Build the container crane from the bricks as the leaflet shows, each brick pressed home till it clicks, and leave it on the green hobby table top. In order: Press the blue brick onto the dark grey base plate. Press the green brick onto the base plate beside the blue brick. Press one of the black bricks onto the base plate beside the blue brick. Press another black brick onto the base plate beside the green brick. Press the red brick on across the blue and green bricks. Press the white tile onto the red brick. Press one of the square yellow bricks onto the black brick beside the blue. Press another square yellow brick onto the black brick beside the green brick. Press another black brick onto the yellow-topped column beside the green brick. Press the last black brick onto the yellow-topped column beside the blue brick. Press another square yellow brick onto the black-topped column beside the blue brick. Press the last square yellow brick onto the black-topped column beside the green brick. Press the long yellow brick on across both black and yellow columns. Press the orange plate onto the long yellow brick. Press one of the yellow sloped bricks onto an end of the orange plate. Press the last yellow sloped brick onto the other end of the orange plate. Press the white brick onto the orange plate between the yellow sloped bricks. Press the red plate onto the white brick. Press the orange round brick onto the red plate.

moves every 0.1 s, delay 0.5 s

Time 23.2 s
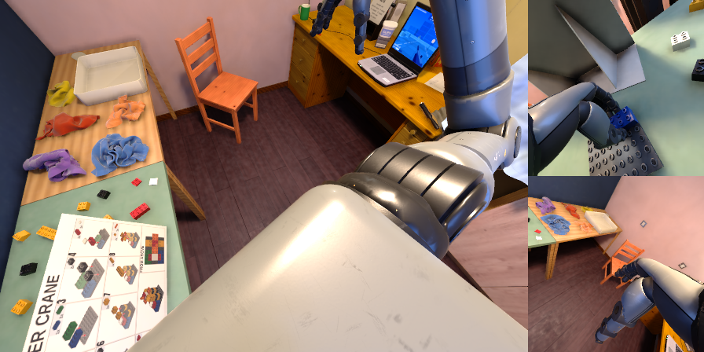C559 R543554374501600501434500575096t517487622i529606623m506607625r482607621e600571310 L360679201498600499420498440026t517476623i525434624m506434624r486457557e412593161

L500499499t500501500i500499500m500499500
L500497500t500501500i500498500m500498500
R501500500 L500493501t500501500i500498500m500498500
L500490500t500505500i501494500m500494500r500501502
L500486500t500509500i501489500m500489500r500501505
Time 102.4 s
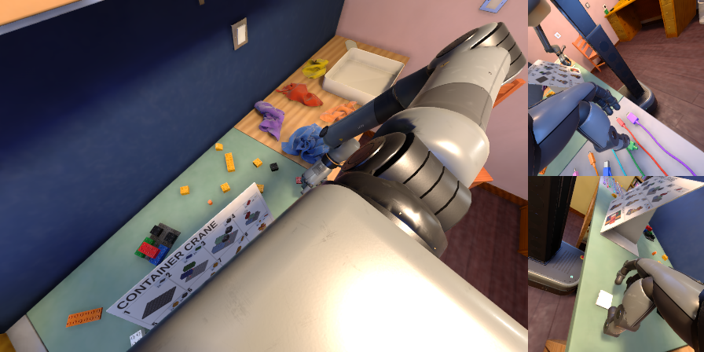C559 R549678341500600501413500451027t517516608i527576609m506544575r487540566e586548331 L396660134500600500417500444050t517487624i527420625m506420624r487460567e451571130

hold
R500508499
R500516499
R500516499e501517499 Le500501500
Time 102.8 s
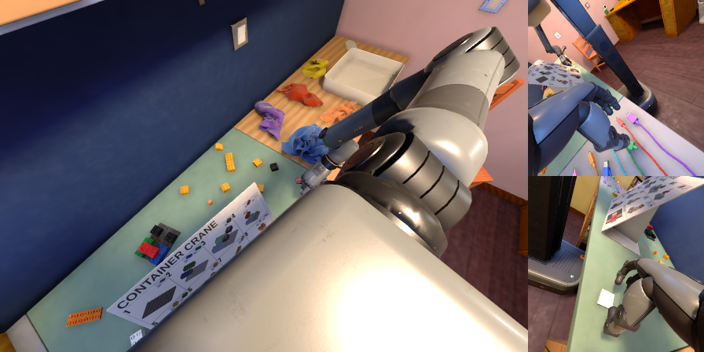C559 R549678341500600501413501451027t517516608i527576609m506544575r487540566e586548331 L396660134500600500417500444050t517487624i527420625m506420624r487460567e451571130

R499512500e503512497
R500508499e502508498
R500504500500500500500e502505498
R500502500
hold
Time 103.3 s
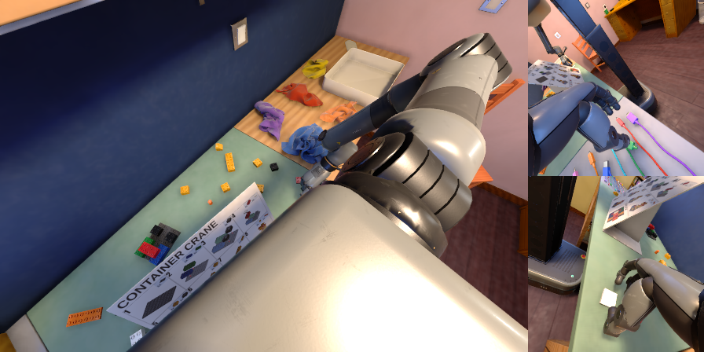C559 R549683341500600501413500451027t517516608i527576609m506544575r487540566e586553331 L396660134500600500417500444050t517487624i527420625m506420624r487460567e451571131

hold
hold
Rt500505500i499495500
hold
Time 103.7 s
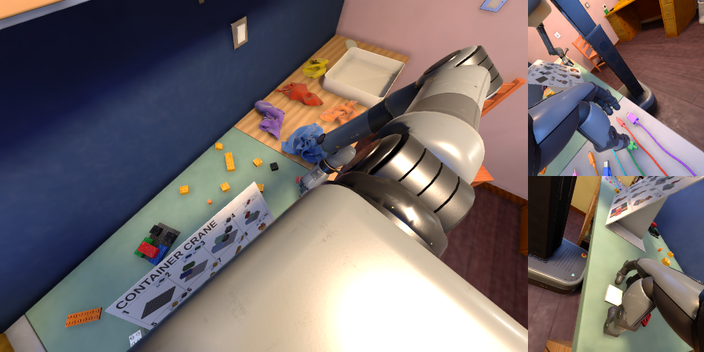C559 R548685341500600501413500451027t517516608i527576609m506544575r487540566e587555331 L396659134500600500417500444050t517487624i527420625m506420624r487460567e451571130

Ri499495500
Rt500503500i499495500
Ri499495500
Rt500502500i499495500
Rt500503500i499495500
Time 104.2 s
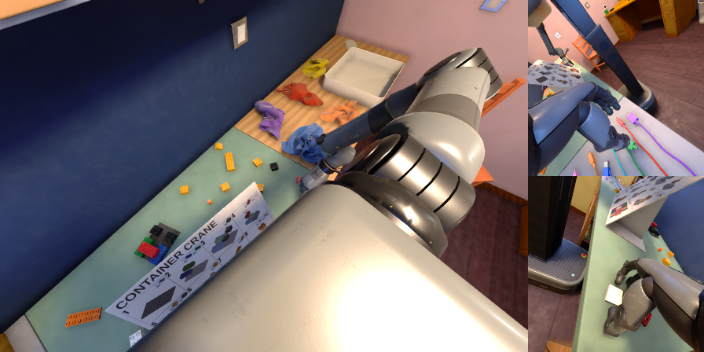C559 R548685341500600501413500451023t517519608i526573609m506544575r487540566e587555330 L396659134500600500417500444050t517487624i527420625m506420624r487460567e451571130

Rt500500499i500499499
Rt501502499i500498498m500500498r500500498
Rm500500497r500500497
R500500500t501504499i500496499m500500497r500500497
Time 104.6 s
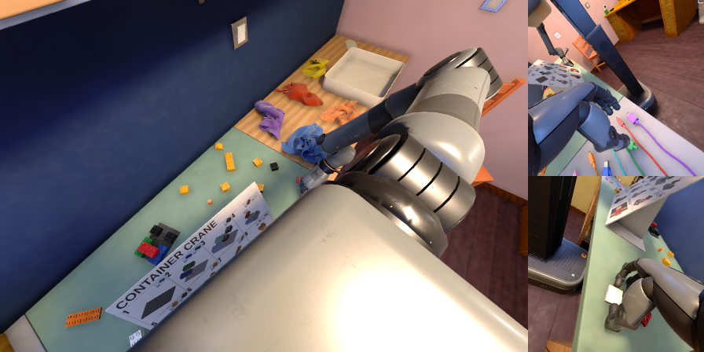C559 R548685341500600501413500451016t517522608i526567609m506544575r487540566e587555330 L396659134500600500417500444050t517487624i527420625m506420624r487460567e451571130

R500499500m500500497r500500497
R500497500t500502499m500500497r500500497
R499494500m500500497r500500497
R500491500e504494496
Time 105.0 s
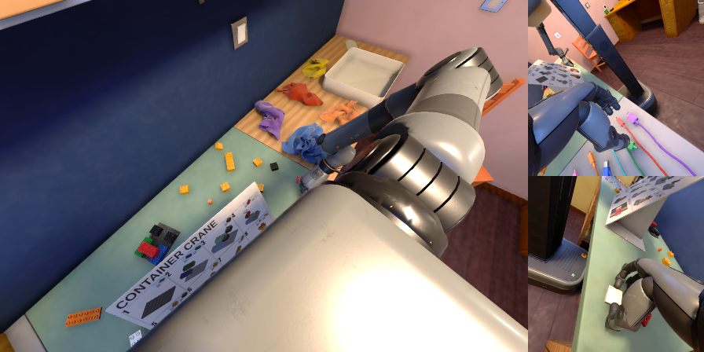C559 R549685341500600501413501451015t517524607i526566608m506544573r487540565e587555331 L396659134500600500417500444050t517487624i527420625m506420624r487460567e451571130

R500489500m500500497r500501498
R500491499
hold
R500499501m500501498r500501499
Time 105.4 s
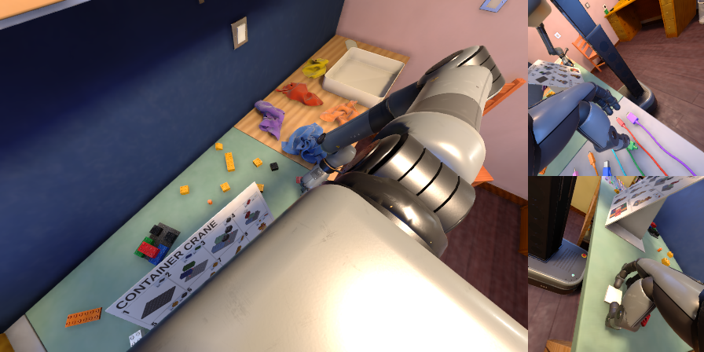C559 R548684341500600501413500451014t517524608i526566609m506544569r487540561e587554330 L396659134500600500417500444050t517487624i527420625m506420624r487460567e451571130

hold
hold
R500490500500499500500
R498479500500498500500
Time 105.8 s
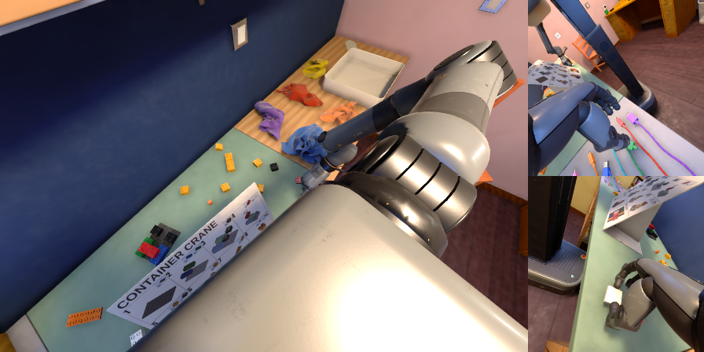C559 R548681341500600501413501451014t517524608i526566609m506544566r487541559e588552329 L396660134500600500417500444050t517487624i527420625m506420624r487460567e451571131

R487473502499497500500
R474474504499496500500
R459480507499496500500
R450488508499496500500
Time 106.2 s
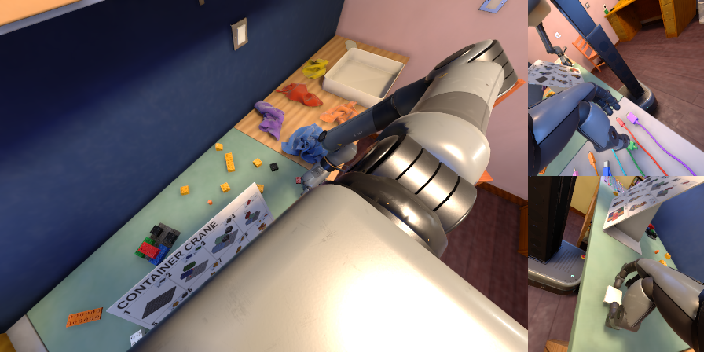C559 R548680341500600501413501451014t517524608i526566609m506545565r487542558e588550329 L396660134500600500417500444050t517487624i527420625m506420624r487460567e451571130

R445493507499495500500
R444495505500495500500
R444495502500496500500
R444495500500497500500e480518515
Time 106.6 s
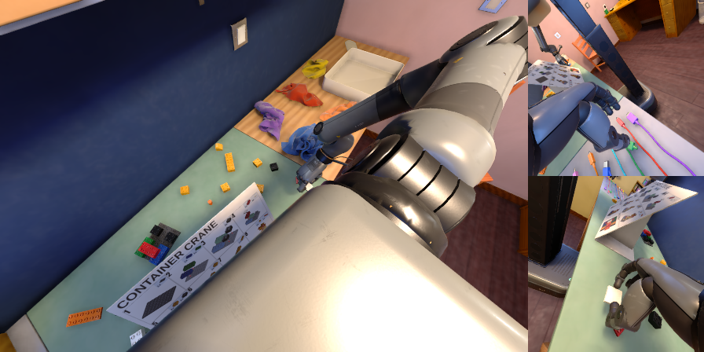C559 R538669343500600500416501446014t517524608i526566609m506545565r487542558e587544330 L396660134500600500417500444050t517487624i527420625m506420624r487460567e451571131

R444495497500496500500e478517515
R445494494500496501500e474518515
R446495492499496500500
R446495490500496500500
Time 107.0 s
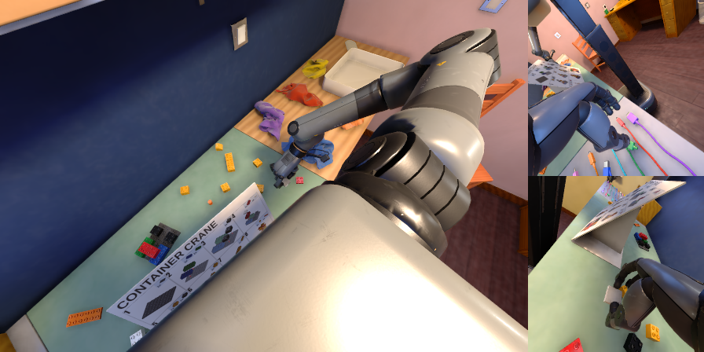C559 R515666345501600500420501441014t517524608i526566609m506545565r487542558e582551335 L396660134500600500417500444050t517487624i527420625m506420624r487460567e451571130

R446495487500496500500
R447495485500496500500
R448495482500496500500
R449496480500496500500e461513508
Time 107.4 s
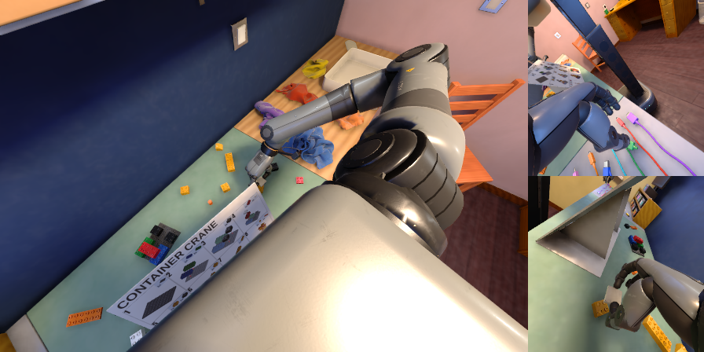C559 R491664343502600499423501436014t517524608i526566609m506545565r487542558e571559341 L396660134500600500417500444050t517487624i527420625m506420624r487460567e451571131

R449496477500496500500
R450495475500496500500
R452496473499496500500
R453496472499496501500
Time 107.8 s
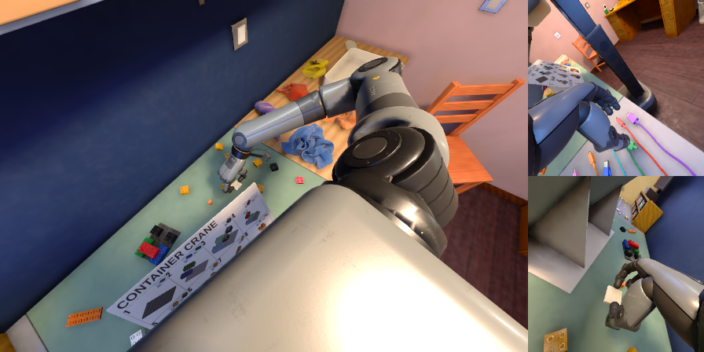C559 R467662337503600500427502431014t517524608i526566609m506545565r487542558e556567346 L396660134500600500417500444050t517487624i527420625m506420624r487460567e451571131

R454495469500496501500e457508495
R456495467500496500500e456506493
R458496465500495500500e456507489
R459497463500495500500e458507486
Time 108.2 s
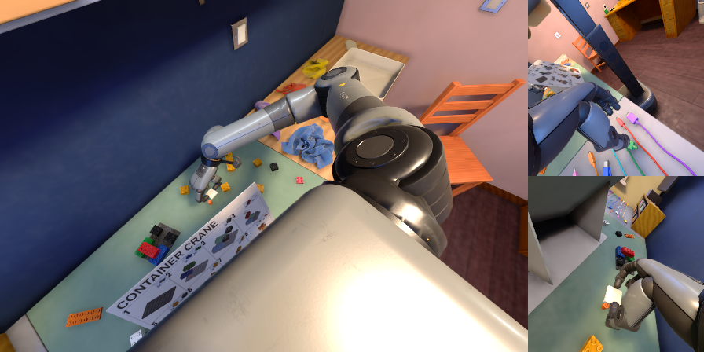C559 R446660327504600499432502427014t517524608i526566609m506545565r487542558e538573347 L396660134500600500417500444050t517487624i527420625m506420624r487460567e451571130

R460496461500496500500e458506483
R462496461500496500500e459505480
R463498460500496500500e459506475
R464502461500496500500e461506471
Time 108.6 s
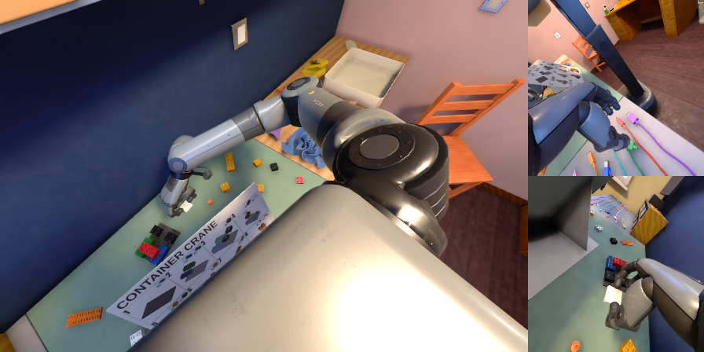C559 R426659313504600499437502423014t517524608i526566609m506545565r487542558e519576344 L396660134500600500417500444050t517487624i527420625m506420624r487460567e451571130

R469509466500496500500e465507469
R476516473500496500500
R486521485500497501500
R496523495500498501500
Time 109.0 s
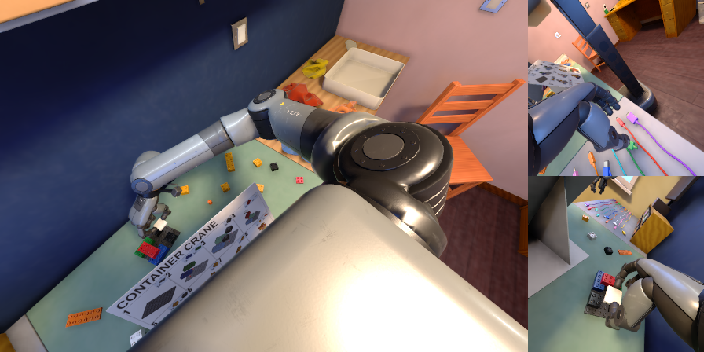C559 R409657296505600499442502419014t517524608i526566609m506545565r487542558e501579335 L396660134500600500417500444050t517487624i527420625m506420624r487460567e451571130

R501520501
R501513501
R500508500
R500505500
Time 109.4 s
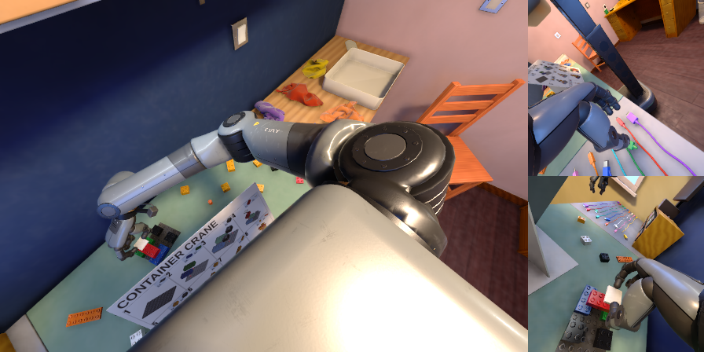C559 R399663284506600500447503415014t517524608i526566609m506545565r487542558e488583322 L396660134500600500417500444050t517487624i527420625m506420624r487460567e451571131

hold
hold
hold
hold
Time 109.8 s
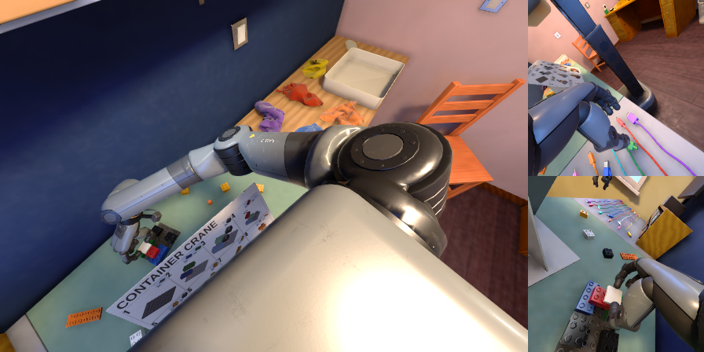C559 R399670284505600499447502415014t517524608i526566609m506545565r487542558e487586317 L396660134500600500417500444050t517487624i527420625m506420624r487460567e451571130

hold
R500503499
R501506497501500499500
R501507497
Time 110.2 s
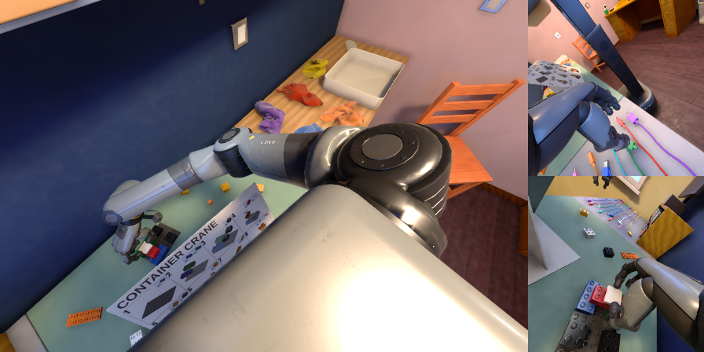C559 R399671284505600500447502415014t517524608i526566609m506545565r487542558e487587317 L396660134500600500417500444050t517487624i527420625m506420624r487460567e451571130

R500506499500500500500
hold
hold
hold
R500505500t499503499i499493497m500499501
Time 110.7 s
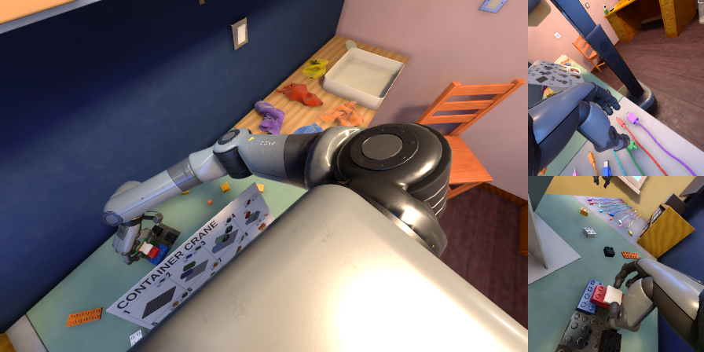C559 R399672283506600500447503415014t517524608i526566609m506545565r487542558e486587316 L396660134500600500417500444050t517487624i527420625m506420624r487460567e451571130

R501509500t500508498i499489495
R501512500t501514495i499484491
R500513501t502516494i499484492m500501499r500500499
R500513501
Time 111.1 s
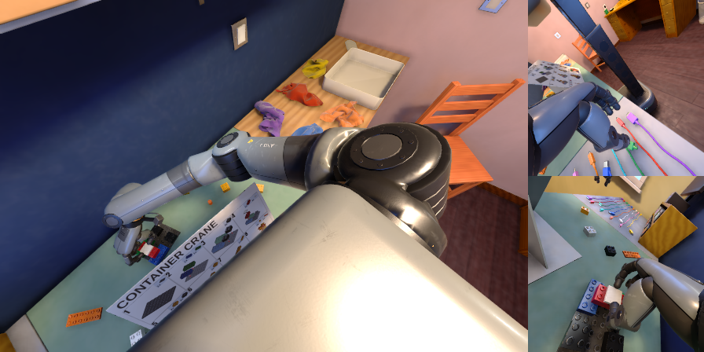C559 R399673283506600500447503415015t517524607i526566609m506545565r487542558e486588315 L396660134500600500417500444050t517487624i527420625m506420624r487460567e451571131

R500512500r500501499 L498501500
R500509500
R500506500
R500503500
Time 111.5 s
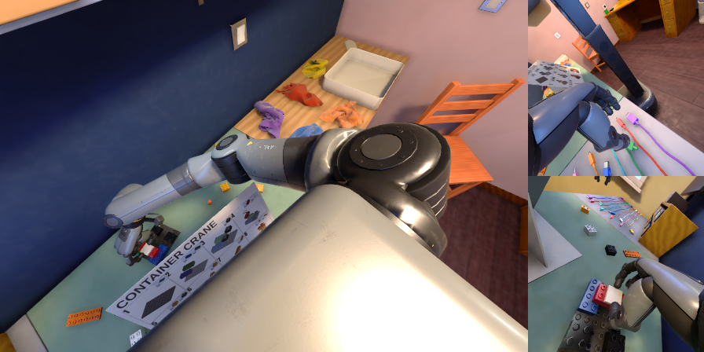C559 R398674283505600500447503415014t517524607i526566608m506544565r487542558e484588314 L396660134500600500417500444050t517487624i527420625m506420624r487460567e450571131

R500500500
R500500500
hold
L499500501
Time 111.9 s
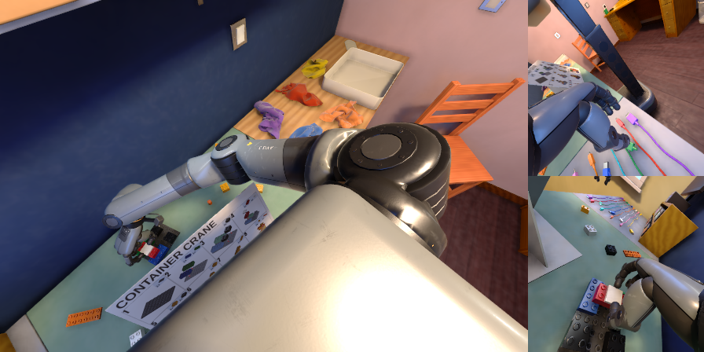C559 R398674283505600500447503415015t517525607i526566608m506545564r486543557e485588314 L396660134500600500417500444050t517487624i527420625m506420624r487460567e450571131

hold
Rt502512496i499487494m500500499
R500500500t501504499i500495499 L500500500
Rt500499500i500501500m500500501
R500499500t500498500m500500501
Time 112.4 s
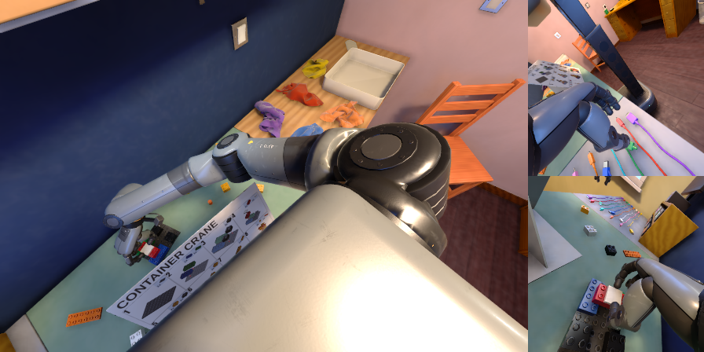C559 R399674283506600500447503415014t517525608i526566609m506545564r486543557e486588315 L396660134500600500417500444050t517487624i527420625m506420624r487460567e451571131

R501498501t500497500i500503500
R501494501t500495500i500506500m500499502r500499502e500494506
R500490500t500491501i501511500m500499505r500498506
R500486500t500489505i501512505m500499507r500498507
R500485500m500500506r500499506
